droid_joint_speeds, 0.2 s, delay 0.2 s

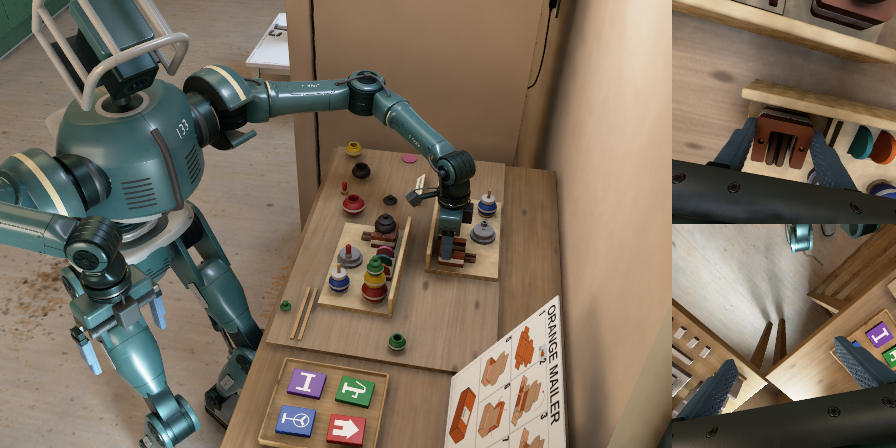R joints -22 134 29 112 -52 76 -143, 392 -278 261, 0 0 -100, 0 100 0, 110. L joints 84 59 -92 74 -91 82 -135, 519 429 65, 0 0 -100, -50 86 0, 59. Torso joints 355. Base. Camera 1112 -556 1088, -52 55 -65, 74 68 -2

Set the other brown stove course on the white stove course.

[0.00, 0.00, 0.00, 0.00, 0.00, 0.00, 0.00, 0.00, -0.01, 0.02, 0.01, 0.02, 0.02, -0.03, -0.01, 0.32, 0.000, 0.000, 0.000, 0.00]
